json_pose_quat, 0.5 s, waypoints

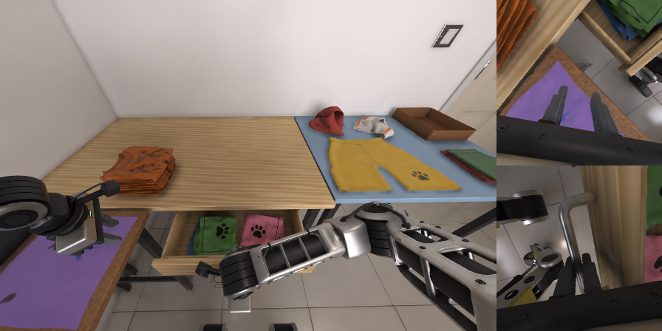R 244 17 716, 14 0 -99, 99 2 14, 12. L 322 338 862, 27 0 -96, -82 -52 -23, 36. Base. Head 0 42. Camera 123 0 1263, 74 0 -67, 0 -100 0
{"right": {"position": [0.244, 0.017, 0.716], "rotation": [0.051, 0.698, 0.713, 0.051], "gripper": 0.012}, "left": {"position": [0.322, 0.338, 0.862], "rotation": [0.067, -0.864, 0.485, -0.116], "gripper": 0.036}, "base": [0.000, 0.000, 0.000], "head": [-0.001, 0.732]}

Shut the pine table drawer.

{"right": {"position": [0.358, 0.019, 0.716], "rotation": [0.140, 0.689, 0.697, 0.142], "gripper": 0.006}, "head": [-0.003, 0.732]}
